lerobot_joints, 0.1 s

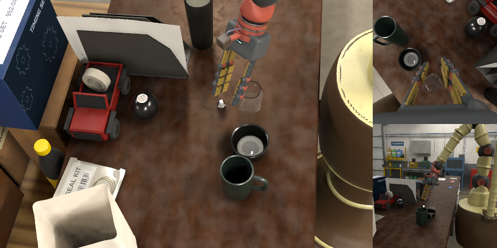R joints -3 -5 18 133 50 26 87, 436 114 104, 24 35 -91, 79 -61 -3, 38. Torso joints 266. Camera 341 805 1149, 15 -49 -86, -98 -15 -9
{"j1.pos": -2.6, "j2.pos": -4.7, "j3.pos": 18.3, "j4.pos": 132.8, "j5.pos": 49.8, "j6.pos": 26.5, "j7.pos": 86.8, "grip.pos": 29, "t1.pos": 265.7}

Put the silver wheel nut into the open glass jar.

{"j1.pos": -2.5, "j2.pos": -2.2, "j3.pos": 15.4, "j4.pos": 132.5, "j5.pos": 42.4, "j6.pos": 24.7, "j7.pos": 95.3, "grip.pos": 29, "t1.pos": 265.7}
